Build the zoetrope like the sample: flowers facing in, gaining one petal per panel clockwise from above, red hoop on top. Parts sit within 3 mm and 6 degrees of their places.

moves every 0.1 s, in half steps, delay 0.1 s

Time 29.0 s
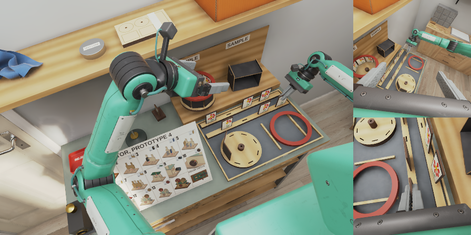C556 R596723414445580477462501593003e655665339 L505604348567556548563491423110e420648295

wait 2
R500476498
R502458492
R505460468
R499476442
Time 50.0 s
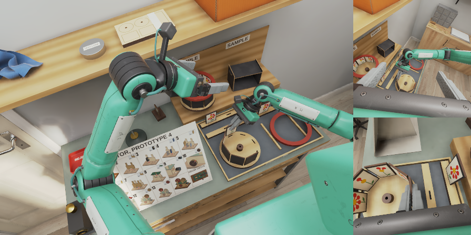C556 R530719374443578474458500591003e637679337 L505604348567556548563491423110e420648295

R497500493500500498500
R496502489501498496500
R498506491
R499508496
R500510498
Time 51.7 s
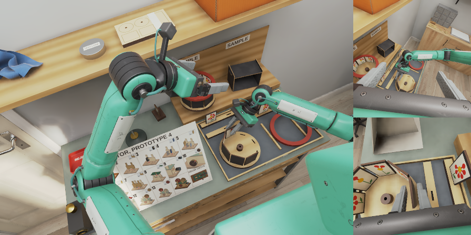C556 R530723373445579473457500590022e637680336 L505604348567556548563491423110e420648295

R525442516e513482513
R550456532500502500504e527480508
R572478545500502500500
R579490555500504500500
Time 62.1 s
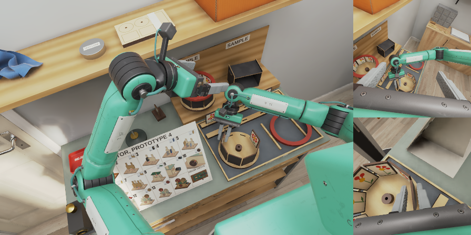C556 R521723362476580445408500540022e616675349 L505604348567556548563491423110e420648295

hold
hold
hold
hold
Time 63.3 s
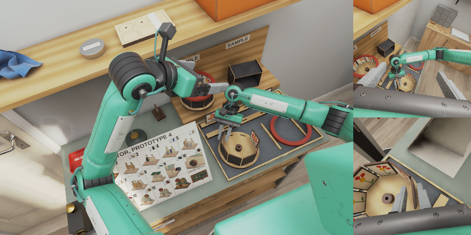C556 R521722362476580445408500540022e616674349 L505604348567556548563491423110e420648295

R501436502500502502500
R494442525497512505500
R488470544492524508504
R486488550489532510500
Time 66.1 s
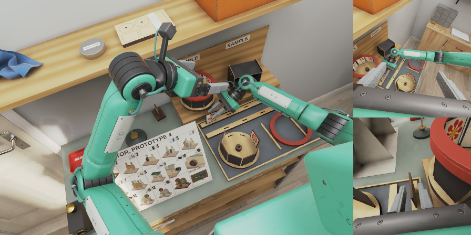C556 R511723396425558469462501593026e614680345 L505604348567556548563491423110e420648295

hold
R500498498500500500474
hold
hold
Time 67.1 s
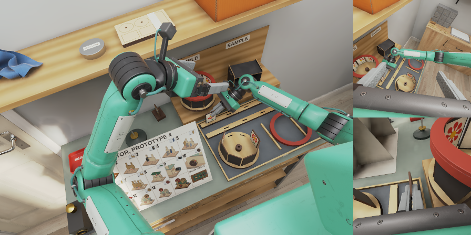C556 R511721396425558469462501593003e614679345 L505604348567556548563491423110e420648295

R547476464
R570488448501502502500e576516456
R580494439501504504500e587518444
R577500436499504504500
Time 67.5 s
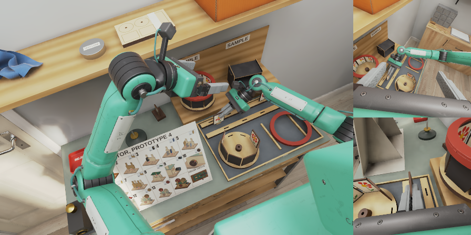C556 R522716388424558470464500593003e626680340 L505604348567556548563491423110e420648295

R563504441
R538510451500502502500
R515514462
R503510478
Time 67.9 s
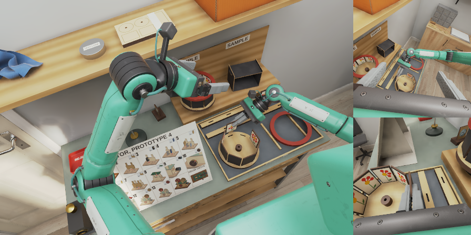C556 R533718376422556472466499594003e642682330 L505604348567556549563491423110e420648295

hold
hold
hold
R497498495500500498500
R493500494499500496500
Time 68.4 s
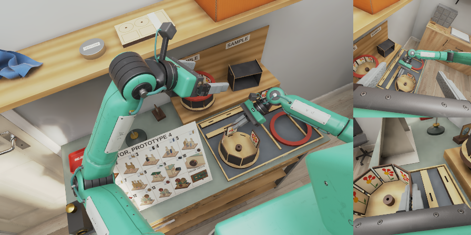C556 R533719375422556472465500594003e644682328 L505604348567556548563491423110e420648295

R491502494499498496500
R495506497
R499508498
R500510498
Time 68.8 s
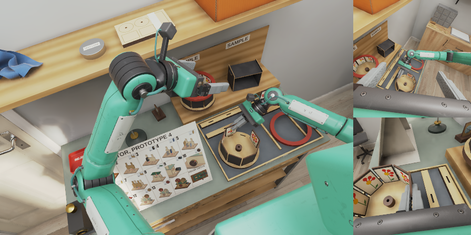C556 R532720374424558471465501594003e642682329 L505604348567556548563491423110e420648295

R500510498
R500512498
R500510498
hold
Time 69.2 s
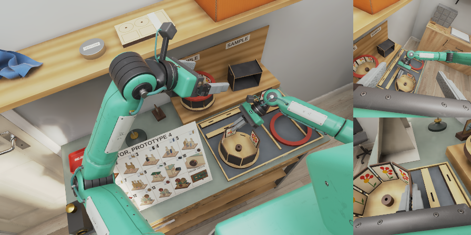C556 R532722374424558471465501594003e642683328 L505604348567556548563491423110e420648295

R500500498
hold
hold
R500500498500500498519
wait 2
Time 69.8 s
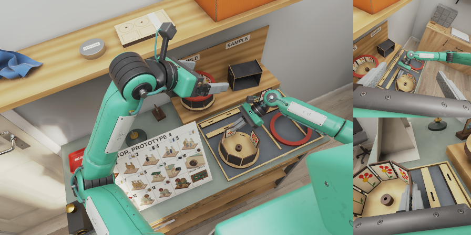C556 R532723374424558471465501594006e642683328 L505604348567556549563491423110e420648295

hold
R500480498
R500450498
R512434509
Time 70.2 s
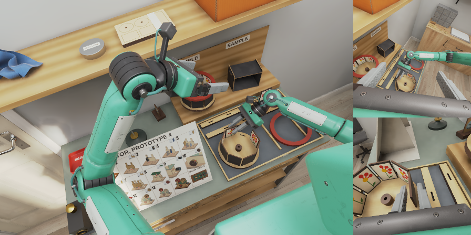C556 R532722374424558471465501594022e642683329 L505604348567556548563491423110e420648295

R534442531502500499500
R553464553503500495504
R564484568504498491500
R571500574505498489500
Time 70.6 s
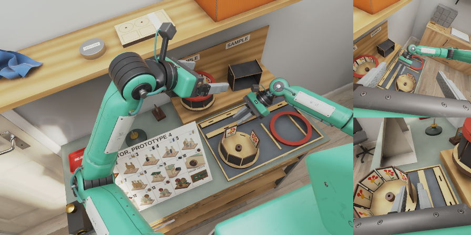C556 R538711381425560472465500594026e646677333 L505604348567556549563491423110e420648295

R573502576505498487500
R573502576505498487500
R571502574507498487500
R573502575508498485500
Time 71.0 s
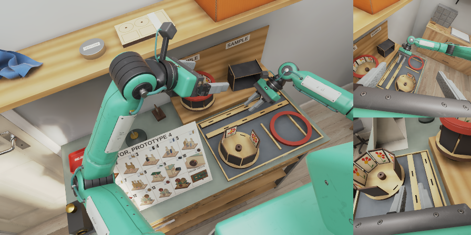C556 R554711397431567473463501593026e648670339 L505604348567556548563491423110e420648295

R573502575508498485500
R569502574505498487500e480476534
R563502566504500491500e476480531
R551500555504500493500
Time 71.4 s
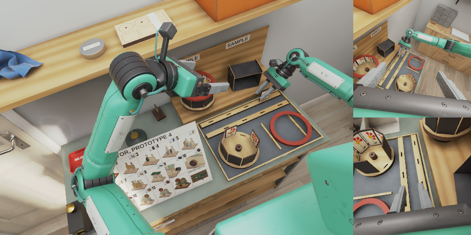C556 R569712414439575475462500593026e647664346 L505604348567556549563491423110e420648295

R538498540
R523498524
hold
hold
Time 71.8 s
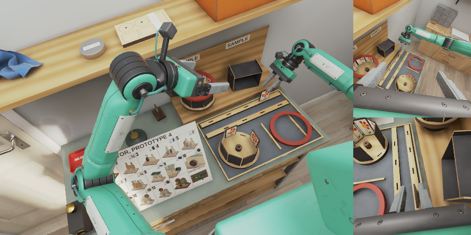C556 R578712424441577476462500593026e644661350 L505604348567556548563491423110e420648295

hold
hold
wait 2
R497496497
hold
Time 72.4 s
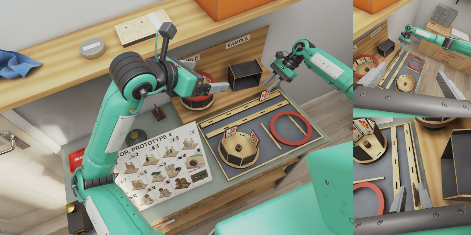C556 R579713424441577476462500593026e644661351 L505604348567556548563491423110e420648295

hold
R499498496
R501502496
R500520498500500498500
R498540500
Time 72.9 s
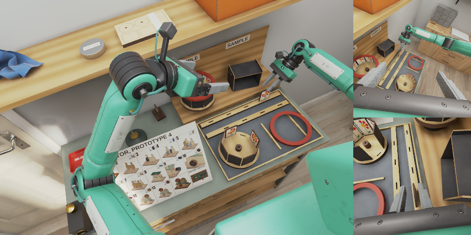C556 R578713424441577476462500593026e644661350 L505604348567556548563491423110e420648295

R498548500500502498500
R498542500500502498500
R500524500500500498500
R499508498
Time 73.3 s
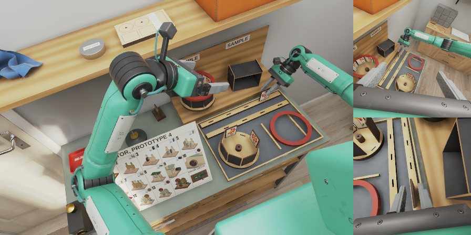C556 R578722424442578477463501593026e640663351 L505604348567556548563491423110e420648295

hold
hold
R500498498500500500474
hold
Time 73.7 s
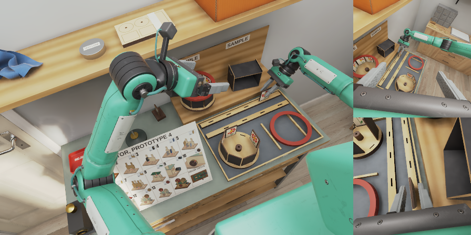C556 R578723424443578476462501593026e640663351 L505604348567556548563491423110e420648295

hold
hold
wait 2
R499476496
R497458493
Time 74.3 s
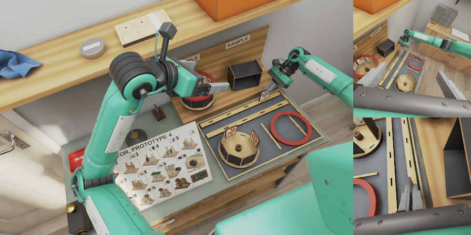C556 R579723424443578476462501593003e639663351 L505604348567556548563491423110e420648295

R486460474500504498500
R469474450500510500500
R458488435500520500500
R454494432500530500500
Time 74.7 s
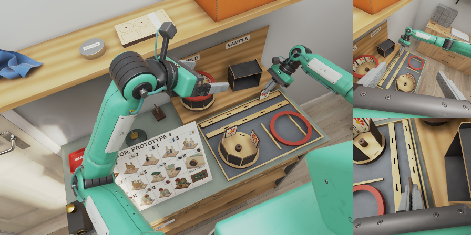C556 R575717419442579478466501594003e646663348 L505604348567556548563491423110e420648295

R453498436500536500500e539526447
R454498440500538502500
R456500441500540502500
R458498441500540500500
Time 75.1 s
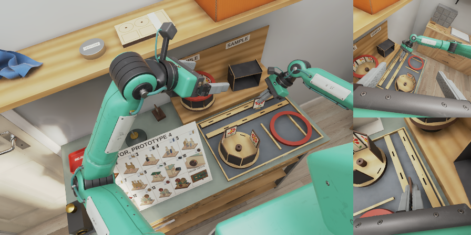C556 R565716406438579493489500599003e655668337 L505604348567556548563491423110e420648295

R458498441500538500500
R458498441500538500500
R459500439500538500500
R459502439500538500500e491538459
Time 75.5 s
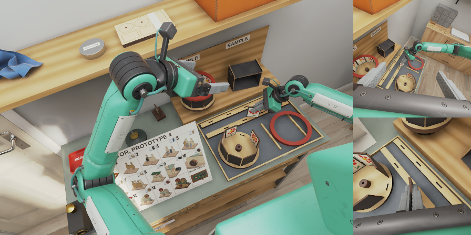C556 R556716394438578511517500598003e661670328 L505604348567556548563491423110e420648295

R460506435500532500500e481546457
R462508434500524500500
R470508444500514500500
R481510459
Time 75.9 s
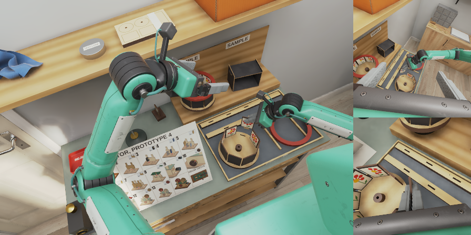C556 R547717380442577525539500592003e658678319 L505604348567556548563491423110e420648295

R491506477
R498502491500500500500
hold
hold
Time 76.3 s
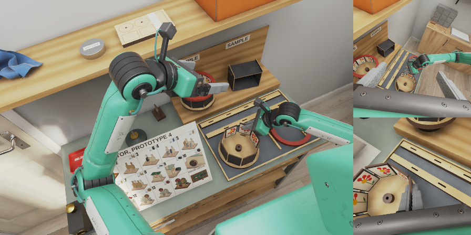C556 R544719375442577526541500591003e657681316 L505604348567556548563491423110e420648295

R499498498
R497500497
R493502496
R495506497
R499508498
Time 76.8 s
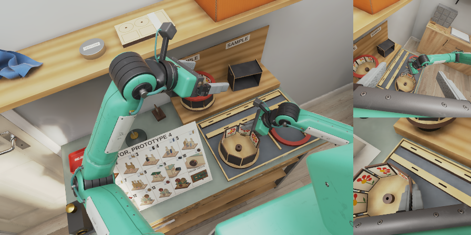C556 R544719374442577526541500591003e656682316 L505604348567556548563491423110e420648295

R500510498
R500510498
R501512496
R500508498
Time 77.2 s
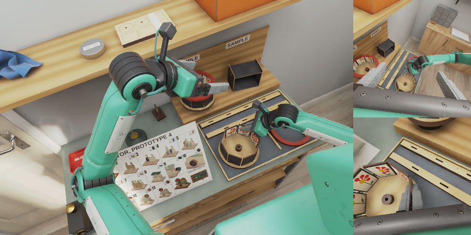C556 R543721374442577526541500591003e656682315 L505604348567556548563491423110e420648295

hold
hold
hold
hold
R500500498500500500519
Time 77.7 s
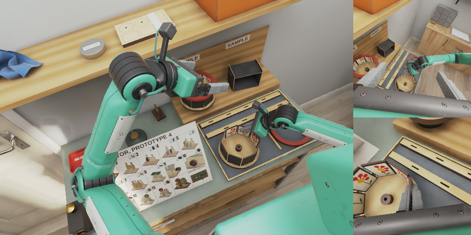C556 R543722374442577526541500591003e656682315 L505604348567556548563491423110e420648295

hold
hold
hold
hold
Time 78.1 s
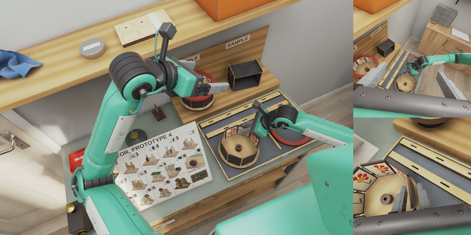C556 R543723374442577526541500591022e656682315 L505604348567556548563491423110e420648295

R502476499
R510444502
R538442515500498498500
R573468529500494498516
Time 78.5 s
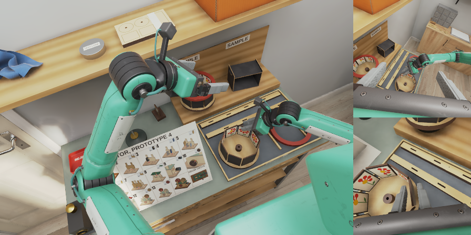C556 R545716375442577526541500591022e657681316 L505604348567556548563491423110e420648295

R597496541500490498500
R605510543501486496500
R603518542501484494500
R599524542501482494500
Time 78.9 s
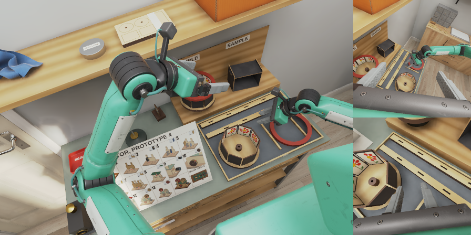C556 R565715384443579522534498594038e670668319 L505604348567556548563491423110e420648295

R597528541501482494500
R600530540501484494500
R594528538501486494500
R588526535503486497500
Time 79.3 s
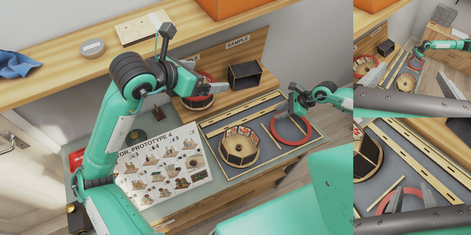C556 R587722393444582516522497597038e679656319 L505604348567556548563491423110e420648295

R573522529502490499500
R557518521500496498500
R532508512500498498500
R512502503
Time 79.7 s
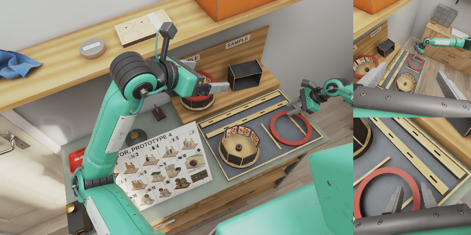C556 R601727400445582513517496599038e681653319 L505604348567556548563491423110e420648295

hold
hold
R499500498
R499516498
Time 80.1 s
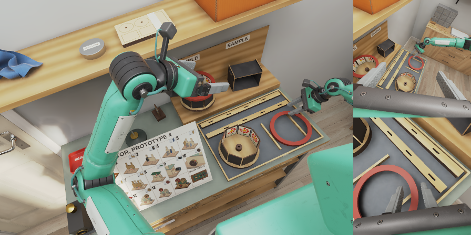C556 R602727400445582513516495599038e681653319 L505604348567556548563491423110e420648295

R500534500501500502500
R500540500
R500534500
R500520500
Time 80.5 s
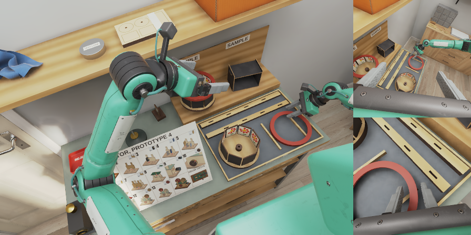C556 R602734400444582513516495599038e679657318 L505604348567556548563491423110e420648295

R499508498
R499502498
hold
hold
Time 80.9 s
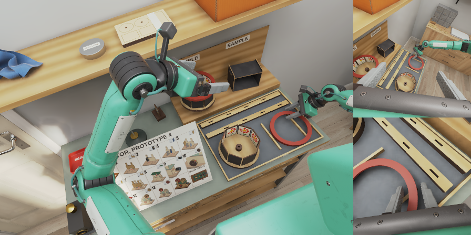C556 R602736400444582513516495599038e677659318 L505604348567556548563491423110e420648295

R500496498500500500462
hold
hold
hold
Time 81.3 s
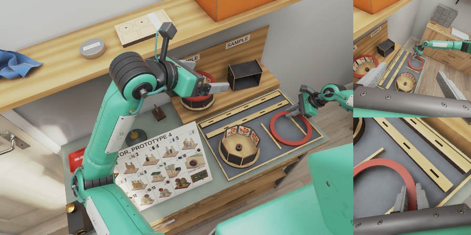C556 R602736400444582513516495599017e677659318 L505604348567556548563491423110e420648295

hold
hold
hold
R499494498
